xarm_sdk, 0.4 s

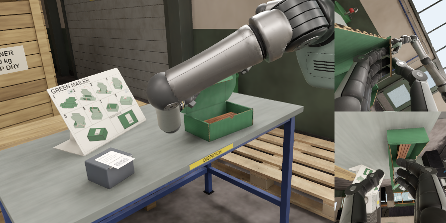R 647 -209 225, -2 64 -77, -100 0 3, 26, tips 0 -22 145, 23 21 146, 0 21 146, -23 21 147. L 611 88 216, 34 -91 24, -56 1 83, 0, tips 0 9 145, 23 -8 148, 0 -7 147, -23 -5 145. Base. Camera -347 906 541, 78 -54 -33, -59 -80 -8
right.set_servo_cartesian([647.4, -208.9, 224.9, 178.0, 39.8, -91.3])
right.set_gripper_position(173)
right.move_thumb(0.0, -22.5, 144.8)
right.move_index(23.0, 20.5, 146.4)
right.move_middle(0.0, 20.9, 146.5)
right.move_ring(-23.0, 21.1, 146.5)
left.set_servo_cartesian([610.8, 88.4, 215.6, 74.2, -30.3, 28.7])
left.set_gripper_position(0)
left.move_thumb(0.0, 8.8, 144.9)
left.move_index(23.0, -8.4, 147.7)
left.move_middle(0.0, -6.5, 146.6)
left.move_ring(-23.0, -5.0, 145.1)
base.move(0.0, 0.0, 0.0)

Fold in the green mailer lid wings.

right.set_servo_cartesian([647.7, -208.9, 224.7, 177.9, 39.8, -91.3])
right.set_gripper_position(174)
right.move_thumb(0.0, -22.4, 144.9)
right.move_index(23.0, 20.7, 146.5)
right.move_middle(0.0, 21.1, 146.5)
right.move_ring(-23.0, 20.7, 146.6)
left.set_servo_cartesian([606.0, 87.9, 228.8, 83.3, -13.9, 25.7])
left.set_gripper_position(3)
left.move_thumb(0.0, 9.8, 144.9)
left.move_index(23.0, -9.4, 147.7)
left.move_middle(0.0, -7.5, 146.6)
left.move_ring(-23.0, -6.3, 145.4)
base.move(0.1, 0.0, 0.0)
